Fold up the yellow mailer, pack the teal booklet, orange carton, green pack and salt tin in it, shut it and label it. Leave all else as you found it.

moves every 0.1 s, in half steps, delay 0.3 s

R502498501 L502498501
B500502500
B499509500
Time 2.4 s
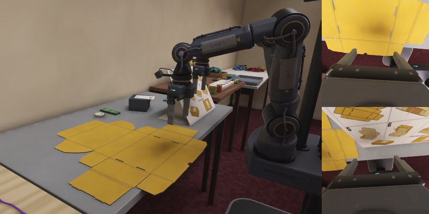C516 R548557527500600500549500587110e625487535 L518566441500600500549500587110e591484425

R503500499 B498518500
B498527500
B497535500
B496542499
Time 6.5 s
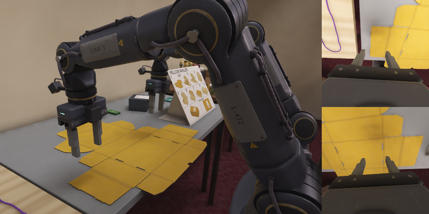C516 R497568469497600494549507587055e572492449 L455569383504600506549493587055e516493336

R501558562499500502500 L480558563
R502556534 L489556536
R501534513 L497532512
L499510502
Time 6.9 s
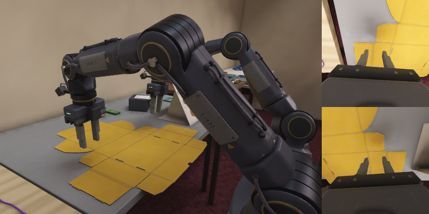C516 R496578491495599491549510586040e566501461 L449578406505600508549491587040e505503351

L501500498502500501500
L501498498
hold
R503500499
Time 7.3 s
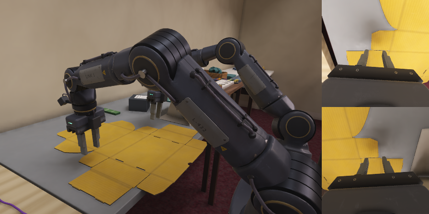C516 R496585496495599491549511587040e564504464 L447585411505600508549490587040e501507355

hold
hold
R501498498
hold
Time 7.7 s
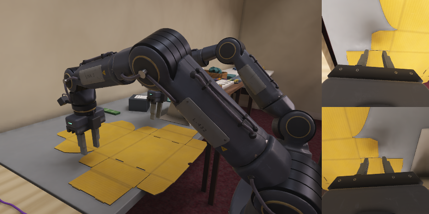C516 R496586496495599491549510586040e564504464 L447585411505599509549490587040e501507355

hold
R502496497 L504498498
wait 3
R499534497 L500534500
R497566493 L497568501
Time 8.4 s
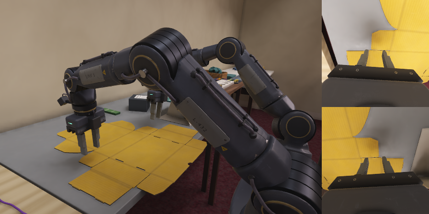C516 R496585496495599491549510586040e564504464 L448585411505599509549490587040e502507355

R496568495 L497570501
R499546497 L500548500
R504520498 L503520499
L503506499
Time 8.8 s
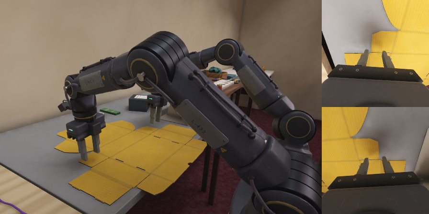C516 R495592495495599491549510586040e562506464 L447592411505599509549490586040e500509356

R503504499
hold
R501504498
R500502496 L505502503
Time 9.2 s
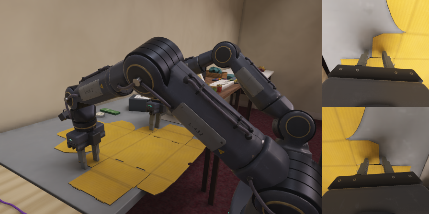C516 R495598495495599491549510587040e561508465 L447598411505600509549490587040e498511357

R498500492 L507500507
R495500485 L510500514
R491500480 L513498517
R493500484 L510498514503500499500
R498498492 L506496506
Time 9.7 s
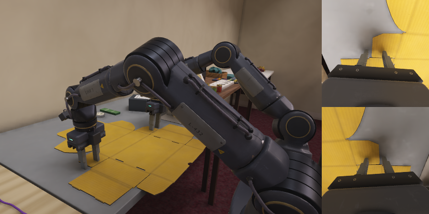C516 R495598495495600492549510587041e561508465 L447598411504600508549491587041e499511357

R498490492 L506490506
R498480492 L506480506
R497470489 L508468510
R494464487 L509462513
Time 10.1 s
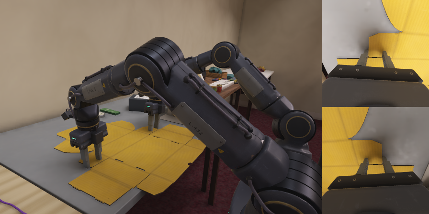C516 R494598493495600492549509587041e560508464 L448598413504600508549491587041e499511358

R492460483 L513460517
R492464483495498504500e502492489 L511464516505500496500
R504488505485498509500e510502518 L499488494518500490500
R518516528477500514500 L486514470531500484500
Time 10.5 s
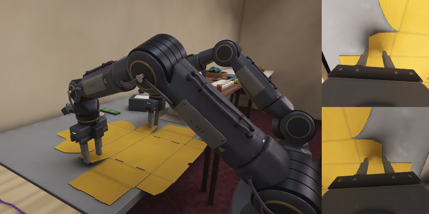C516 R493593492496600492549509586042e561506463 L449593414504600508549491587042e500509358

R517534529477500514500 L486532470535500482500
R506536509481500512500 L495534490531500484500
R496524488483500508500 L508524510518500490500
R490502478486500508500 L513504520
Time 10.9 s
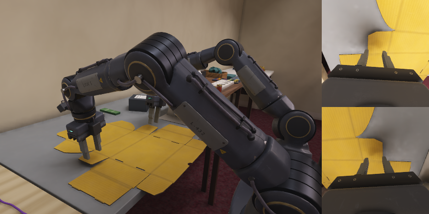C516 R494591494490598483548519585040e564506466 L448591412511598519548478585040e499510352

R491482480490500505500 L515482521
R493468484492500505500 L511468516
R487458471 L516458527
R480454460 L525456539
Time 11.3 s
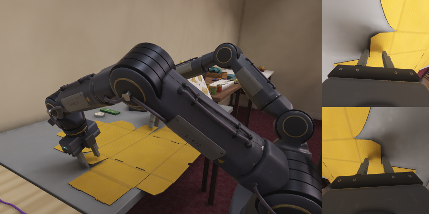C516 R494596493484594471546534582040e565509472 L448596413518593533545462581040e495514347

R473460448 L530460550
R470466442 L533466556
R466480437 L536478563
R466494437 L536494563
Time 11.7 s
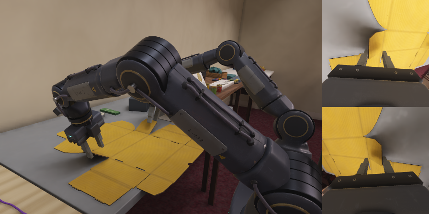C516 R491588488482593468546537581040e566507470 L451588418518593532545463581041e497511349

R466512437 L536512563
R470524439 L535526557
R476538452499500502500 L528538546
R482544461 L523544535
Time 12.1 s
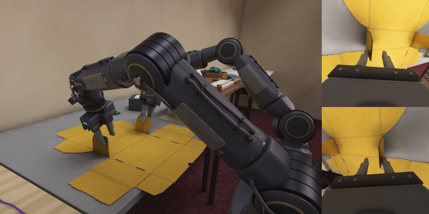C516 R484584476482593468546537581040e563505465 L458584430518593533545463581040e500509356

R489538479 L513538520
R497520493
R510470514 L495470485e498496485
R522422528 L486422465
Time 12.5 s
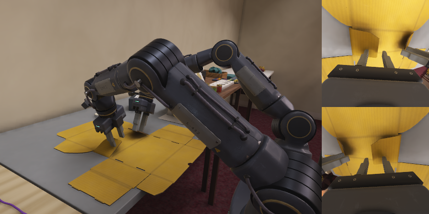C516 R478591465481593467545538581040e559508461 L464591441518593532545463581040e499512363

R538398538503500499500 L488398448499500502500
R552408535505500496500 L500406439495500504500
R575430530510500495500 L516430421490500505500
R598458521515500491500 L532458407484500507500
